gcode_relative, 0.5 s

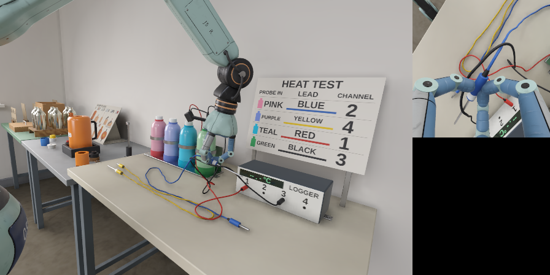R 492 -81 153, -8 18 -98, 95 31 -2, 6, tips 0 -18 132, 8 5 133, -2 4 133. Base. Camera 97 -516 345, 63 75 -20, 77 -64 6

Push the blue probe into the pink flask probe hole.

G91 G1 X-9.4 Y79.1 Z-19.5 A17.8 B5.3 C23.4 S4.4
